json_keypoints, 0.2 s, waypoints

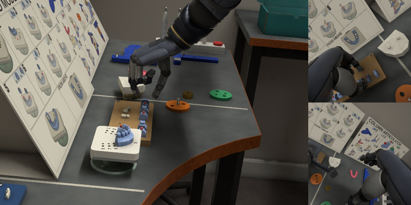R 439 49 311, 0 0 -100, 100 0 0, 96, tips 15 -12 123, 21 106 124, 4 106 125, -13 107 122, -28 104 102. L 525 193 59, 2 0 -100, -99 -14 -2, 14, tips 15 -26 124, 15 -67 125, 7 -43 75, -10 -40 66, -21 -39 60. Camera 361 1225 472, 13 -91 -39, -98 -17 9
{"right": {"points": [438.8, 49.1, 430.9, 380.7, 49.1, 310.9, 496.7, 49.1, 310.9], "thumb": [14.9, -12.0, 123.1], "index": [21.1, 105.6, 124.2], "middle": [3.9, 106.3, 125.3], "ring": [-12.6, 106.7, 121.6], "little": [-28.2, 104.3, 102.2]}, "left": {"points": [522.7, 193.0, 178.9, 508.5, 191.0, 58.6, 541.7, 195.8, 59.3], "thumb": [14.8, -26.4, 124.1], "index": [15.2, -66.6, 125.3], "middle": [6.5, -43.4, 74.7], "ring": [-9.7, -39.9, 65.7], "little": [-21.0, -39.2, 59.8]}}

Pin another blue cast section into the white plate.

{"right": {"points": [438.5, 49.0, 431.0, 380.6, 49.0, 310.9, 496.6, 49.1, 311.0]}, "left": {"points": [522.6, 193.1, 176.0, 508.1, 191.0, 55.7, 542.2, 195.9, 56.4], "thumb": [14.9, -25.8, 124.1], "index": [14.5, -67.8, 125.7], "middle": [6.5, -43.3, 74.7], "little": [-20.8, -39.3, 59.9]}}
